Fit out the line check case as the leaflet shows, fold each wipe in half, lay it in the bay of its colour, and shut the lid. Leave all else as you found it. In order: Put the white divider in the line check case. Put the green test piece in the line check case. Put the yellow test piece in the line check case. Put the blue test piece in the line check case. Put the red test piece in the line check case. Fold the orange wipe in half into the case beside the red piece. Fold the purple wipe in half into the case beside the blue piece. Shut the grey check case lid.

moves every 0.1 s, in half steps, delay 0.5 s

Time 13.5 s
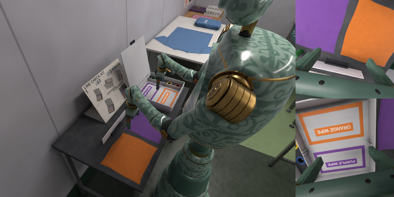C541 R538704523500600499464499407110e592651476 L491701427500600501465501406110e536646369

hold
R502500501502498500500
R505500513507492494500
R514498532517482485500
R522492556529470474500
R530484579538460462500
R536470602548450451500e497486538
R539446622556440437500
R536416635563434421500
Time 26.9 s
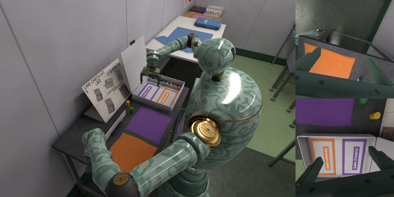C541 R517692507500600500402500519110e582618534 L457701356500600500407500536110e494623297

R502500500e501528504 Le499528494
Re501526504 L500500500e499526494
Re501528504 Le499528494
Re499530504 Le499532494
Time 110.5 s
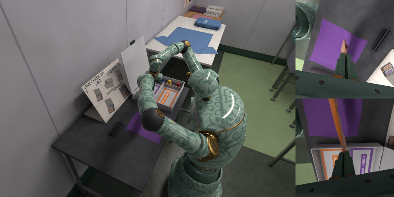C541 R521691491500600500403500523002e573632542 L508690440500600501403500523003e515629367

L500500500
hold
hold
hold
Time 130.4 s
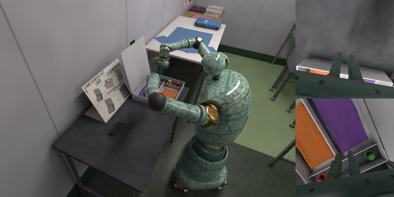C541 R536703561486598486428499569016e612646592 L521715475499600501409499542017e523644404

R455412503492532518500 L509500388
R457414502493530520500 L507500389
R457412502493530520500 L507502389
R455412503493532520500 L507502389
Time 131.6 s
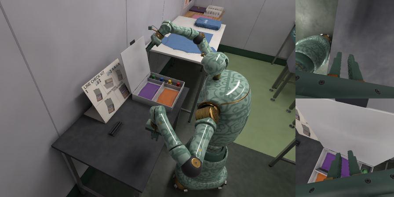C541 R506650563439579496493500600016e606630579 L524715402499600502409499542017e565681345

R444460514505532521500
R444470514505530519500
R444482516504528517500 L500500500
R445508520503518512500
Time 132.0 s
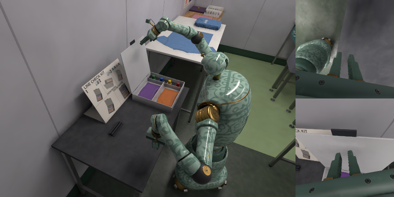C541 R494639565430570513517499598016e599627571 L525715393499600501409499542017e572685343

R448532521
R469540516
R499536502500500498500
R532518488495500487500
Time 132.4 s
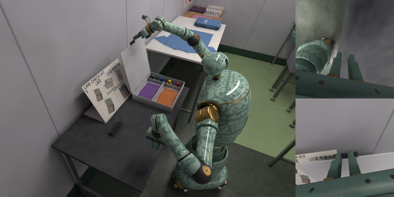C541 R482633568426559532539500592016e589627558 L525715393500600500409500542017e571684343

R554500476490500476500
R567498469486500467500
R572500468485500463500
R574502467483500463500
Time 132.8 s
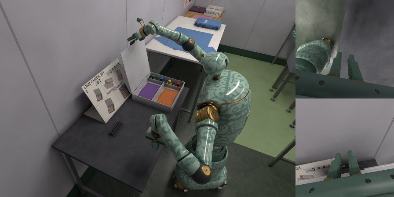C541 R475640571426558534542501591016e584633555 L525715393500600500409500542017e571684343

R574502465483500465500
R572504468483498465500
R570504468486498467500
R568504469486500467500
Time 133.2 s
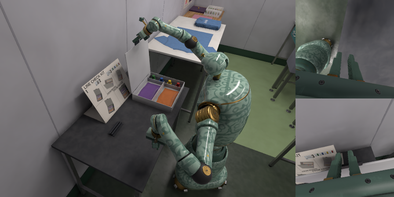C541 R488639565441575528542500591016e587627553 L525715393500600500409500542017e571684343

R565506470486500468500
R553506474487500474500
R543506481491500480500
R526504489495500487500
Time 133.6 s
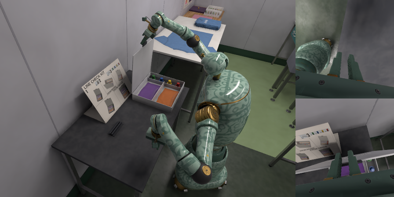C541 R503639558461590518542500591016e589623550 L525715393500600500409500542017e571684343

hold
hold
hold
hold
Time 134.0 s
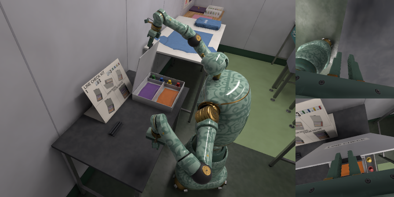C541 R514640553479597510542500591016e590621548 L525715393500600500409500542017e571684343

R502498500500500500540
R502498500500500500540
R502498500500500500540
R502500500500500500539
hold
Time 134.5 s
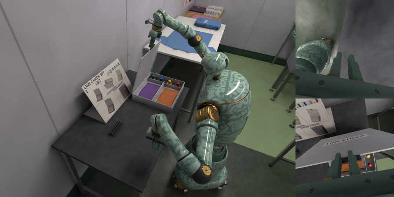C541 R516641553481598509542500591016e590621547 L525715393500600500409500542017e571684343

hold
R500498500
hold
R502500500
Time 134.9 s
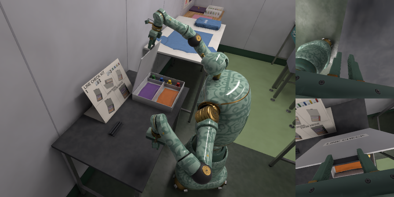C541 R516641553481598509542500591088e590621547 L525715393500600500409500542017e571684343

R511504495
R522510490
R525512492
R521512493
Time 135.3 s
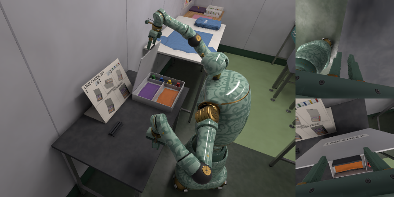C541 R516641552481598509542500591088e590621547 L525715393500600500409500542017e571684343

R511508495
hold
hold
R502498500500498500496
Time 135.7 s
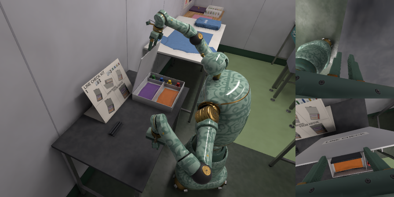C541 R519643551481598509542500591088e595619553 L525715393500600500409500542017e571684343

hold
R502500500500500500496
hold
R500500500500500500496
hold
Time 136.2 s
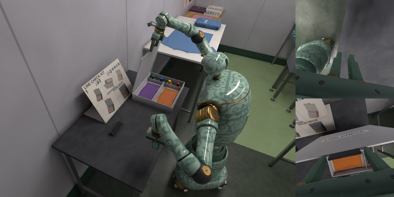C541 R520644550481598509542500591088e597619556 L525715393500600500409500542017e571684343

R502498500500500500496
hold
R502498500500500500496
hold
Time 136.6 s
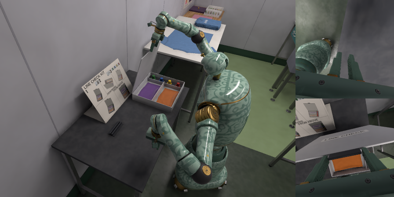C541 R520644550481598509541500591076e597619556 L525715393500600500409500542017e571684343

R500498498500500500496
hold
hold
hold
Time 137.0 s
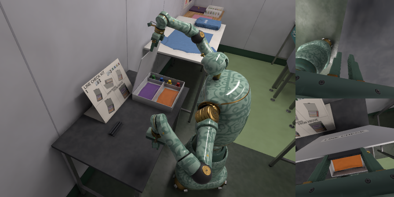C541 R521644551481598509542500591070e597619556 L525715393500600500409500542017e571684343

R524506488500500498500
R550514475497500497500
R574526465496498493500e552486545
R585534460497496488500
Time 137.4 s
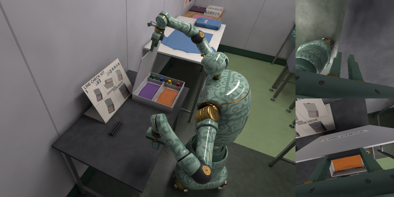C541 R520644551481598509542500591070e597619556 L525715393500600500409500542017e571684343

R588542457497498488500
R588550457495498487500
R584556458495498487500e523526550
R579560462495498489500e514534548
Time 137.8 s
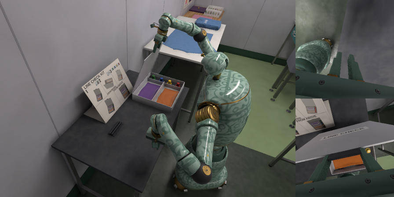C541 R530647547482598507542501591070e604617563 L525715393500600500409500542017e571684343

R573566463495498489500
R570572466495498487500
R564580468495498487500
R557584471495498489500
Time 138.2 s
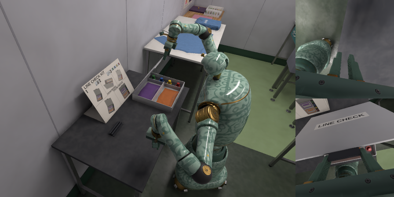C541 R548657538489599504542501591070e614619574 L525715393500600500409500542017e571684343

R549588473495498489500
R544592477495498489500
R538596480495498489500
R531598482495498489500
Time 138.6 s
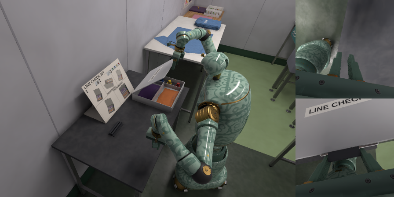C541 R564672531496600502542500591070e616626582 L525715393500600500409500542017e571684343

R525598485493498489500
R519600487494498491500e474548511
R514598490494498493500
R508590492494498493500
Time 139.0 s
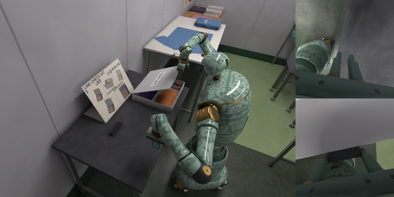C541 R576691526504600499542500591070e613636587 L525715393499600500409499542017e571684343

R503572495494498493500
R501556496497498495500
R500546498497498497500
R498538499
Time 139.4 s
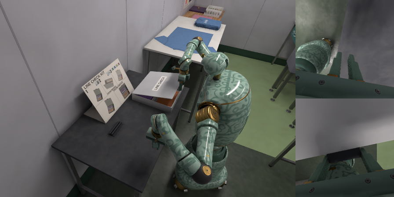C541 R582713523511599496542499591070e607646590 L525715393499600500409500542017e571685343

R498520499
hold
R498510499
hold
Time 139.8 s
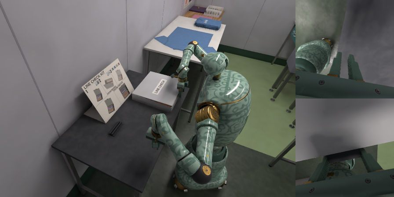C541 R583726522516599494542499591070e602655590 L525715393500600500409500542017e571685343

R498510499498498500518
R498508499
R498502499
R500494500
R500490500
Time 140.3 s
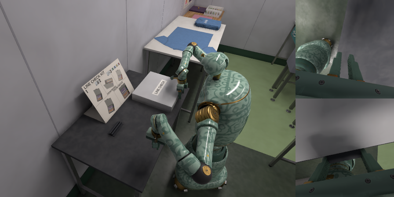C541 R583728522516599494542499591070e602656590 L525715393500600500409500542017e571684343

R500472500
R500448502
R499424513
R496410524
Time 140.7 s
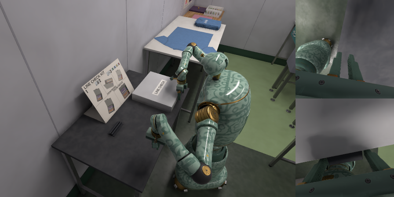C541 R583728522516599493542500591088e602656590 L525715393500600500409500542017e571685343

R491408531
R492414535
R493428531
R495450522e526470498
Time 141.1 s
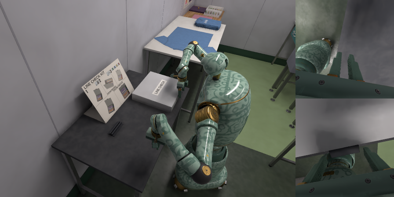C541 R583718523515599493542500591088e606651591 L525715393500600500409500542017e571685343

R497472513e516478496
Re504494499
hold
hold
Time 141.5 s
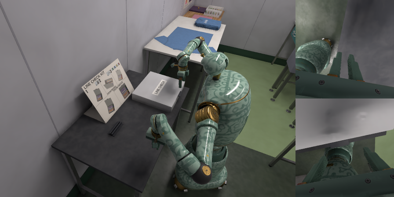C541 R581700530515599492542501591088e615643592 L525715393500600500409500542017e571684343

hold
hold
hold
hold
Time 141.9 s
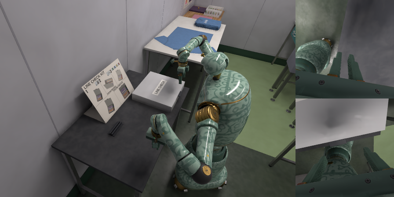C541 R580696531515598492542501591088e617641592 L525715393500600500409500542017e571684343

hold
hold
hold
hold
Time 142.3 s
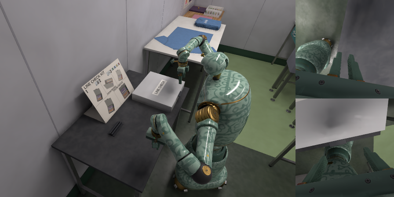C541 R580696531516598492542500591088e617640592 L525715393500600500409500542017e571684343

hold
hold
hold
hold
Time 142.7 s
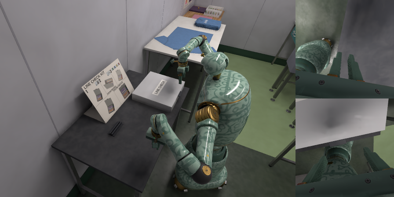C541 R580696531516598493542500591088e617640592 L525715393500600500409500542017e571684343

done
